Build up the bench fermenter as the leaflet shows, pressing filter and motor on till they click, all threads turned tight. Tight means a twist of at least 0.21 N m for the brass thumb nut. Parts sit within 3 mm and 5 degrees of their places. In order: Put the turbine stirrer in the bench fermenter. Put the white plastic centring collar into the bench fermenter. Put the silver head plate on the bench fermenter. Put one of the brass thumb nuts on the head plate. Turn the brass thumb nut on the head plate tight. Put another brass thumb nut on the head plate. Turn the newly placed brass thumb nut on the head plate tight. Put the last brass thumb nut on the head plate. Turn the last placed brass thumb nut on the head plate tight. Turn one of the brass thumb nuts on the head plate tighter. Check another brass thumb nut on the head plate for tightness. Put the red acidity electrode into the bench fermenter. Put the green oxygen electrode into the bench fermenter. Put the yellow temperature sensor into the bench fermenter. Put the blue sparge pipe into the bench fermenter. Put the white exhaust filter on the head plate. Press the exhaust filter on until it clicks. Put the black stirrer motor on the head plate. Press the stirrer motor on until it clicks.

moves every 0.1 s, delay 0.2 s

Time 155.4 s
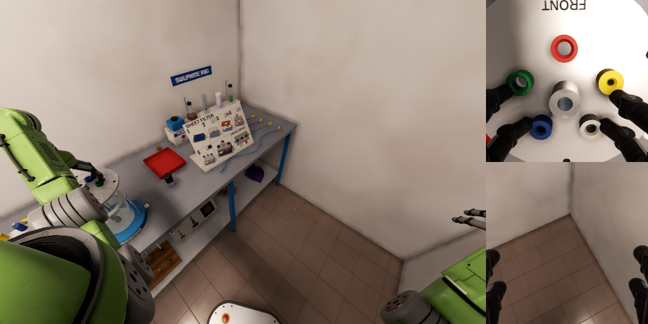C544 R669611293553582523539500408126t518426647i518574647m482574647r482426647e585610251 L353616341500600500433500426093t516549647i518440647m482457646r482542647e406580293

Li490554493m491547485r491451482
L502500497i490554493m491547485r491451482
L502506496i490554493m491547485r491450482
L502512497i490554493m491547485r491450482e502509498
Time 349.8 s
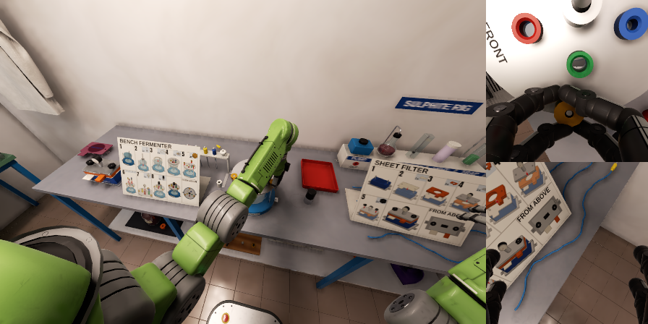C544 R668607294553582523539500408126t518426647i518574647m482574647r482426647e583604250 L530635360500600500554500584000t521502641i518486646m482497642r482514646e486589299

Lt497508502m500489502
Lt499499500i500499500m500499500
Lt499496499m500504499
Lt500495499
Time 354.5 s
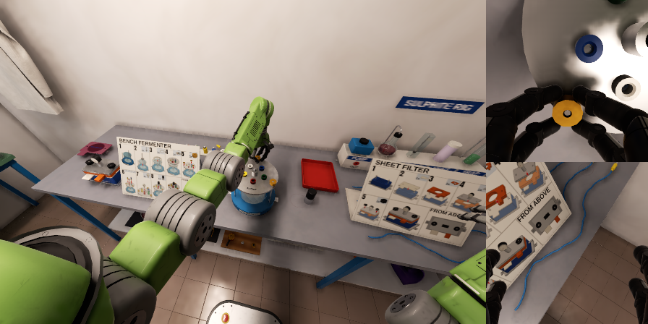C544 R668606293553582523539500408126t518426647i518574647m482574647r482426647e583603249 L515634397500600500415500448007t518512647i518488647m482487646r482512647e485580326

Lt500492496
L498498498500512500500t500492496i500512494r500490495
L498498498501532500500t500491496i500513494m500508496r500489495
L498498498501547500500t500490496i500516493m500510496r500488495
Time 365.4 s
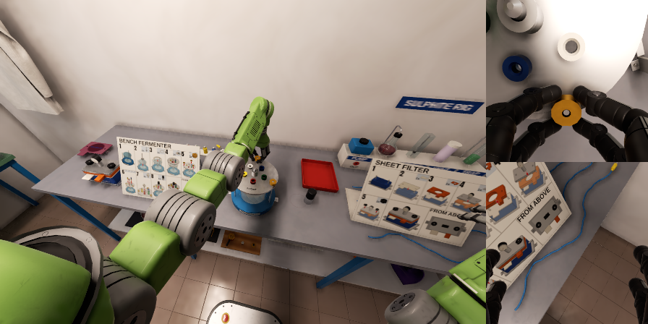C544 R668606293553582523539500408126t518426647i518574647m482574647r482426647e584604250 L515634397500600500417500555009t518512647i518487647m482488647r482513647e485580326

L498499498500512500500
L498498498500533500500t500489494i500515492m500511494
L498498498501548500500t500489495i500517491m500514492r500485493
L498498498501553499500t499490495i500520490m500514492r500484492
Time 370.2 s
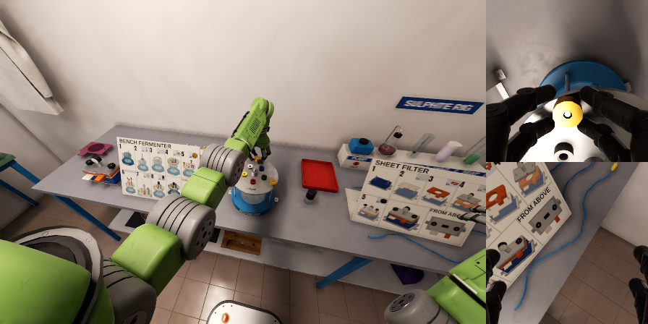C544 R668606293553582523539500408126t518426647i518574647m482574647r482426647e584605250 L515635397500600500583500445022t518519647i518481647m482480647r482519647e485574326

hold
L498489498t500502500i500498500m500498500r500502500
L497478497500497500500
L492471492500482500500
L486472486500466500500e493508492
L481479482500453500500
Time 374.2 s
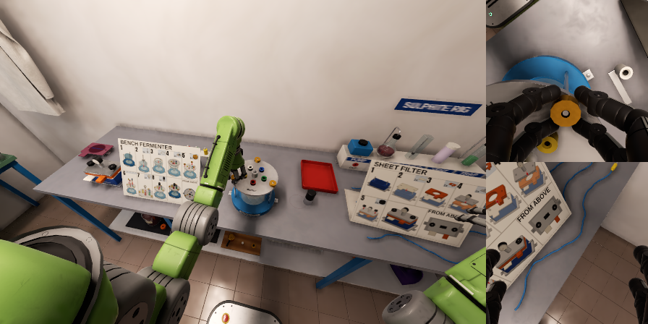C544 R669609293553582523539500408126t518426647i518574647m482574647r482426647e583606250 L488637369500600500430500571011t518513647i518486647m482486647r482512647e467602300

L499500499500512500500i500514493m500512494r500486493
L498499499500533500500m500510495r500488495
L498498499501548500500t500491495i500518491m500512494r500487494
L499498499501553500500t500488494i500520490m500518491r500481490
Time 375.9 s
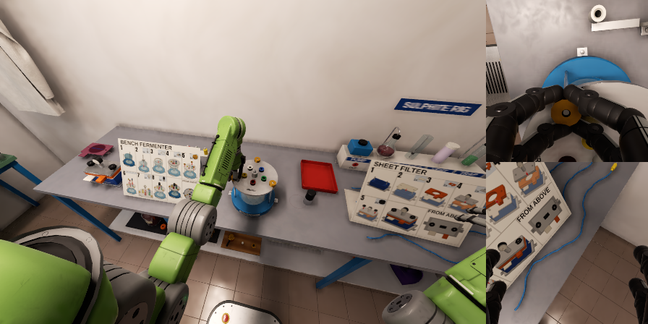C544 R668609294553582523539500408126t518426647i518574647m482574647r482426647e583606250 L488637369500600500549500587000t519505644i518489646m482497643r482509646e466594298

Lt499503502i500507498m500494503r500495499
Li500506498m500493503r500495498
Lt498504502m500492503r500496499
Lt499505502i500504499m500491503r500497499
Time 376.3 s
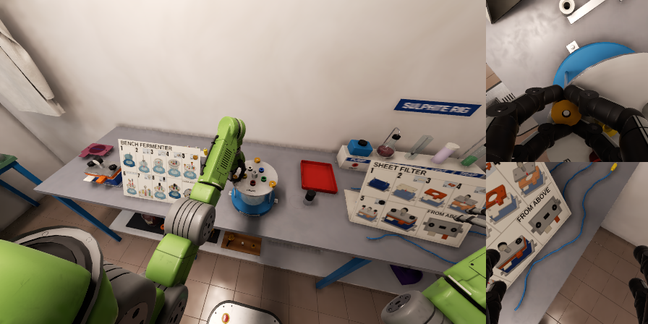C544 R668610294553582523539500408126t518426647i518574647m482574647r482426647e583607250 L488638369500600500572500570000t520504644i518488647m482499643r482510647e466593297

Lt499509502i500500499m500488503r500502499
Lt499513502i500495499m500484503r500507499
Lt499513501i500493499m500483503r500508499
Lt499507500i500494499m500483503r500507500
Lt499503500i500496500m500488502
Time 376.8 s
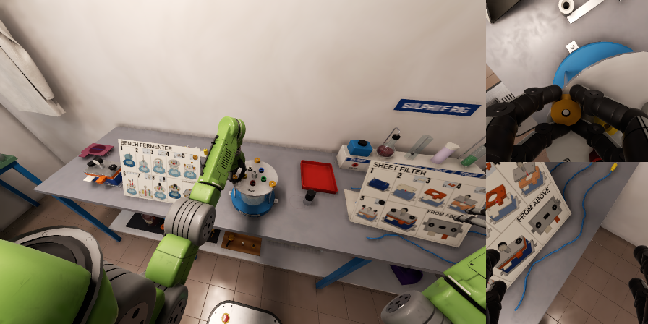C544 R668610294553582523539500408126t518426647i518574647m482574647r482426647e583607250 L489638369500600500572500570013t519514646i518485647m482493644r482513646e466593297

L499500499m500496501
Lm500501500
hold
Lm500502500
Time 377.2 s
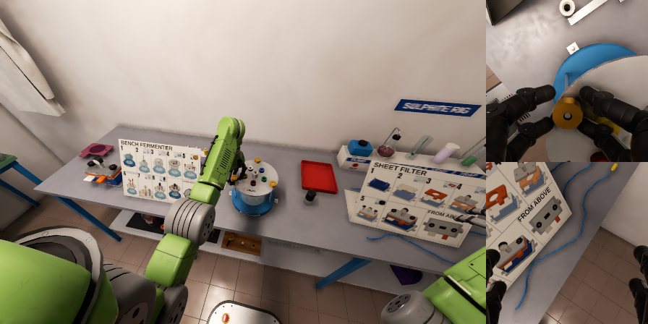C544 R669609294553582523539500408126t518426647i518574647m482574647r482426647e584607250 L488638369500600500572500570022t518519646i518481646m482478647r482519646e467593297

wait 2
Lt500498500i500502500m500502500r500498500
Lt500495500i500505500m500505500r500496500
Lr500495500
Lt500495500i500505500m500505500r500495500
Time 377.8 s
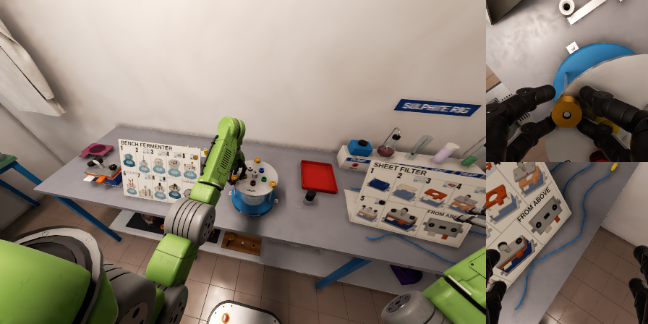C544 R669609294553582523539500408126t518426647i518574647m482574647r482426647e584607250 L488638369500600500572500570019t518517646i518482647m482482647r482517646e467593297

Lt500495500i500505500m500505500r500495500
Li500505500m500505500r500496500
Lt500493497i500511496m500511496r500489496
Lt500486493i500522489m500522489r500478489
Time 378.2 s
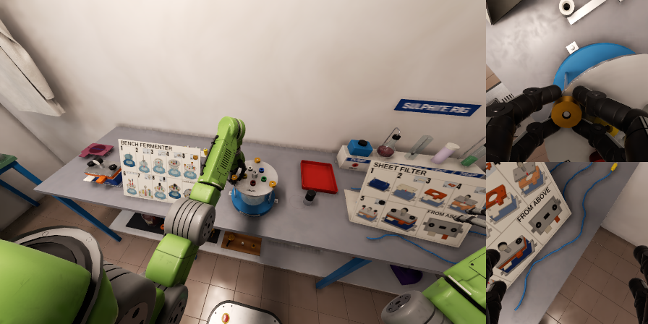C544 R669609294553582523539500408126t518426647i518574647m482574647r482426647e583607250 L488638369500600500572500570008t518512646i518487647m482487647r482512647e466593297

L499499499500502500500t500492496i500513493m500514493r500486493
L499499499500514500500t500496498i500505498m500510495r500489495
L498498499500526500500t500494498i500505498m500513494r500487494
L498498499500532500500t500493497i500510496m500515493r500484493
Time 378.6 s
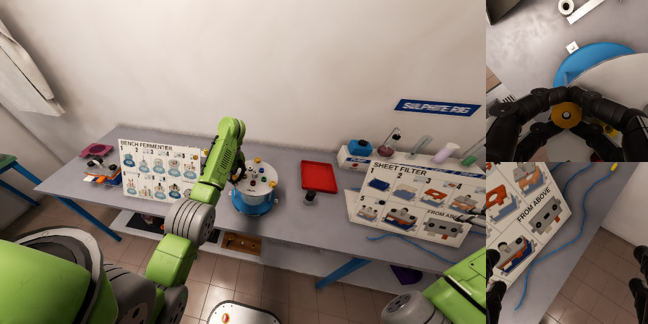C544 R669609293553582523539500408126t518426647i518574647m482574647r482426647e583607249 L488638369500600500574500567000t519507645i518495644m482491645r482509646e466593296

L499498500500531500500i500512494m500513494r500487494e500499502
L499498500500520500500t499494497
Li500511495m500508496r500488495
Lt499499500i500509497m500505498r500491497
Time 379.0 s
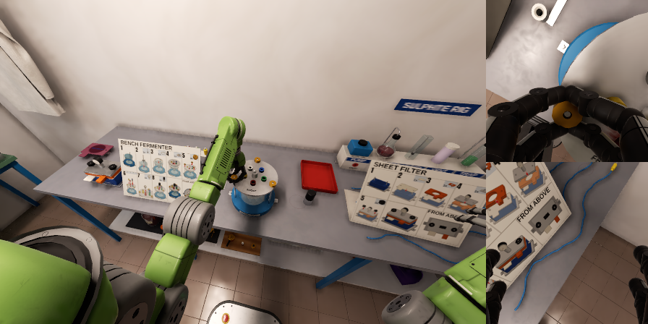C544 R669609294553582523539500408126t518426647i518574647m482574647r482426647e584606250 L488637369500600500596500529000t520503643i518493644m482497643r482507644e467591297

Lt499501501i500507498m500502499r500493498
L499498500501504499500t499503502i500504499m500499500r500496499
L499498500500524499500t499503501i500502499m500498500r500497499e500500501
L499499500500542500500t499504502i500502500m500497501r500498500
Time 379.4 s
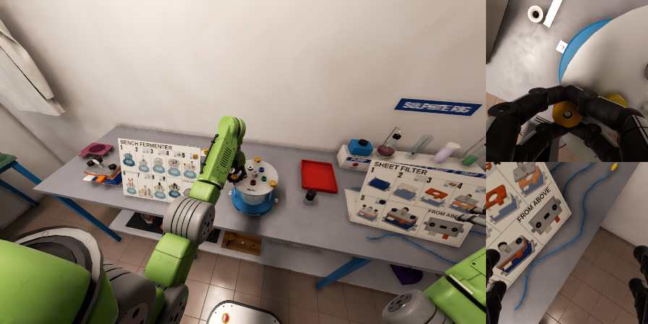C544 R669608294553582523539500408126t518426647i518574647m482574647r482426647e584606250 L488637369500600500597500526000t520503644i518492645m482497644r482508645e466591296

Re500499501 L499499500500533500500i500502499m500496501r500498499e501500502
L498499500500514500500t498506502i500503499m500494502r500498499
Li500503499
L499499501m500492503
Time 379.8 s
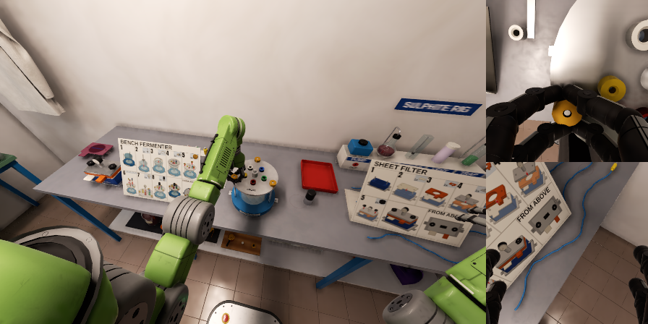C544 R669608294553582523539500408126t518426647i518574647m482574647r482426647e584606250 L488636369500600500599500486000t521502644i518488647m482499643r482510647e466590297

Lr500497499
L499499501501505500500t498507503i500502499
L499499501501524500500
Re500499500 L499499501500541500500r500497499e500497501
L498499502500533500500i500504499
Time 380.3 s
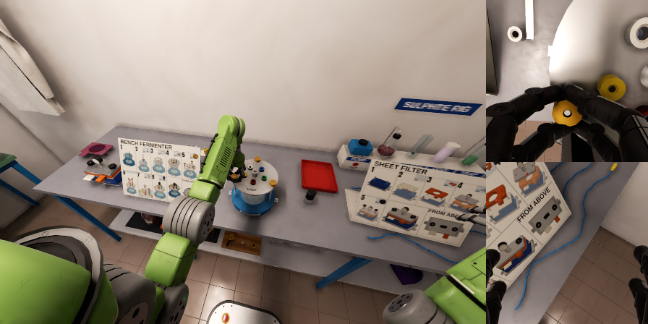C544 R669608294553582523539500408126t518426647i518574647m482574647r482426647e584606250 L489636369500600500598500480000t521503644i518488647m482499643r482512647e467590297

Lt499499500i500507499m500497502r500495499
L498500500500503500500t499497499i500507498m500501500r500494498
L499500500
Lt499498499i500504498m500498500r500495498
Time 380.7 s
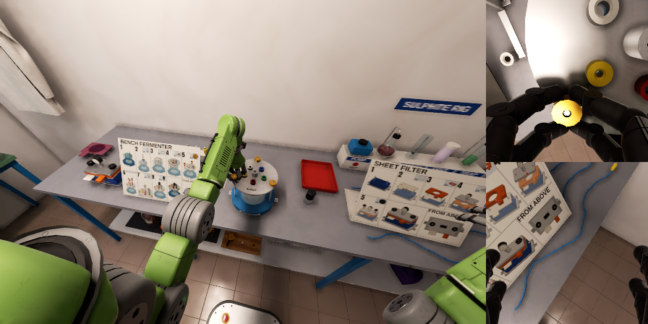C544 R669608294553582523539500408126t518426647i518574647m482574647r482426647e584605250 L488636369500600500584500446003t519509646i518490646m482496644r482510646e466589297

Lt499501500i500501499m500495501r500498499
Lt499507501i500495500m500489502r500505500
Lt499511501i500491501m500485503r500509501
Lt499511501i500491501m500484503r500510501
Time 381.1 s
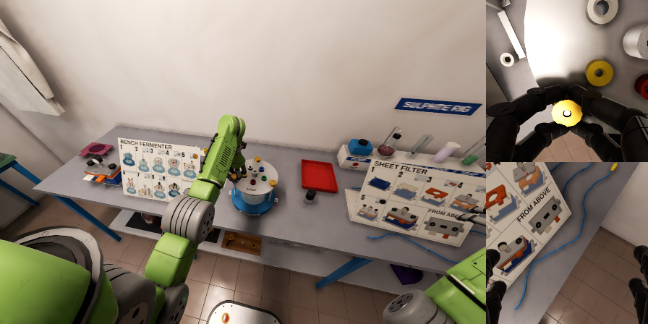C544 R669608294553582523539500408126t518426647i518574647m482574647r482426647e584605250 L488636369500600500584500446003t519509646i518490646m482495644r482510646e466589297

Lt500507500m500486502r500506500
Lt500502500m500495501
Lm500499500
Lt500499500m500502500
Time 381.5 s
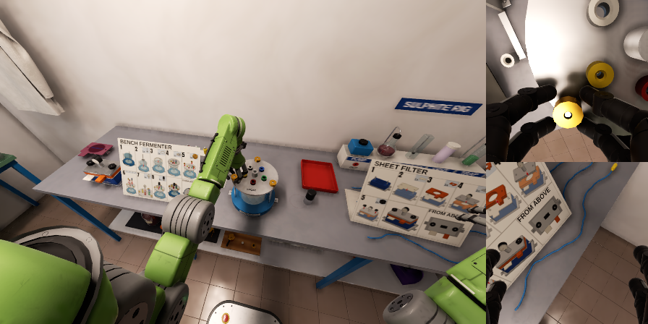C544 R669608294553582523539500408126t518426647i518574647m482574647r482426647e584605249 L488636369500600500584500446022t518520647i518481647m482479647r482519647e466589296

hold
hold
hold
L499489499t500505500i500495500m500495500r500506500
L497478501501498500500
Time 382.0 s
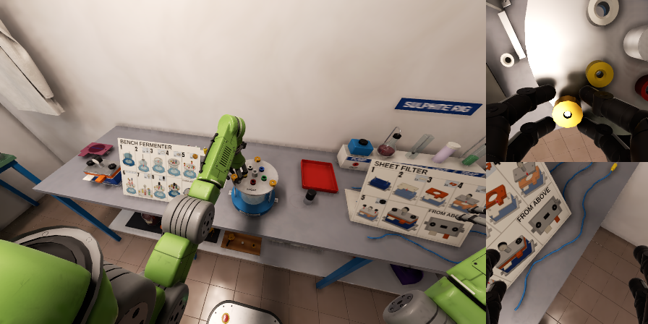C544 R669608294553582523539500408126t518426647i518574647m482574647r482426647e584605250 L488636369500600500584500446022t518519647i518481647m482481647r482519646e466589296

L489467511504492500500
L480461522506486501500r500502500
L472458531509480502500
L467460536511477502500
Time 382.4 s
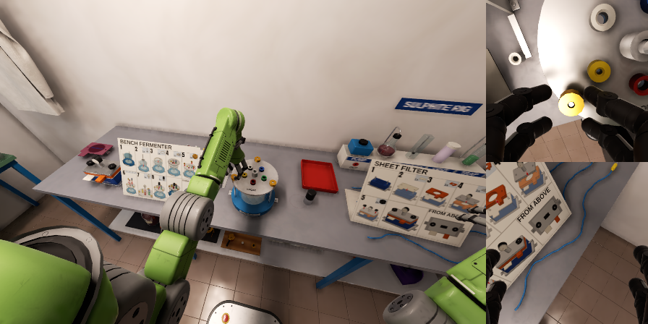C544 R669608294553582523539500408126t518426647i518574647m482574647r482426647e583605250 L487628371500600503586501450031t518524647i518477647m482477647r482524646e466585297

L463464539512476501500
L460467540512476501500
L458471540513476502500
L456475540513476502500
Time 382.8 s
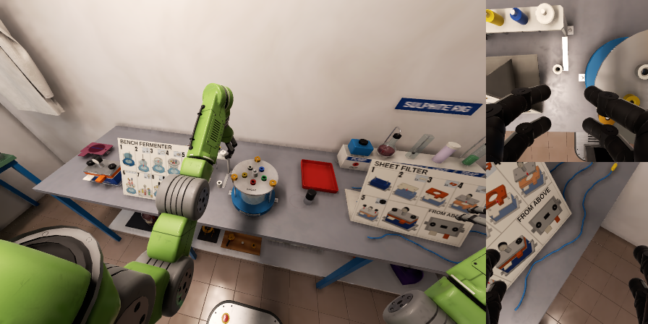C544 R669608293553582523539500408126t518426647i518574647m482574647r482426647e584605249 L472610388494598517598509484032t518524647i518476647m482476647r482525647e462577308

L453482540513476501500
L451487541514477501500
L450497540514478501500
L449505538514478501500
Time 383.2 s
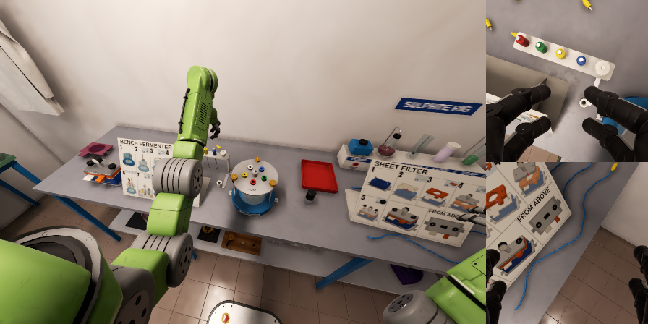C544 R669608293553582523539500408126t518426647i518574647m482574647r482426647e584605249 L455601404485595528598511517032t518524647i518476647m482476647r482525647e458574316

L450518535514480501500
L454530531513483501500
L462544524511486501500
L471553517508490501500
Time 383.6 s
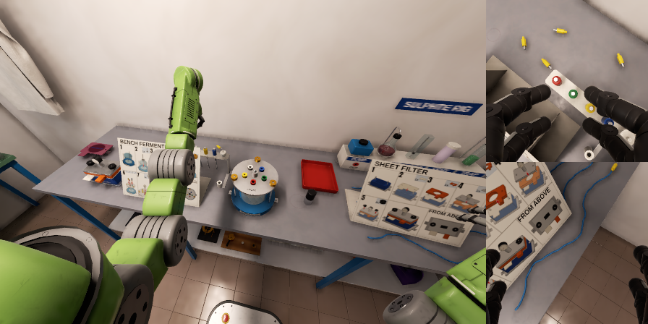C544 R669608293553582523539500408126t518426647i518574647m482574647r482426647e584605249 L432605422472588539586505551032t518524647i518476647m482476647r482525647e450577326

L482557510506494501500
L490555505504497500500
L496546501
L499535499
